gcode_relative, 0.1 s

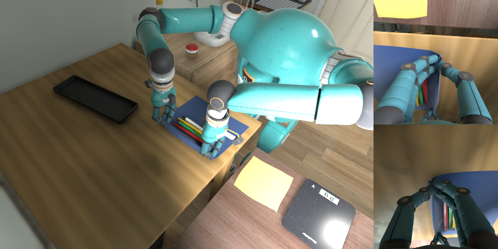R 525 -91 27, -4 0 -100, -99 -14 4, 0, tips 0 -9 146, 12 3 147, -12 3 148. L 496 108 27, -3 -1 -100, 99 16 -3, 0, tips 0 8 146, 12 -3 147, -12 -4 148. Base. Camera 864 375 622, -47 -49 -73, -76 64 6

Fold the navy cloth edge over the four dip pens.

T1 G91 G1 X-1.6 Y-1.0 Z1.6 A0.3 B-0.5 C0.0 S0.0
T2 G91 G1 X-2.1 Y-0.1 Z2.0 A0.3 B-0.4 C0.0 S0.0
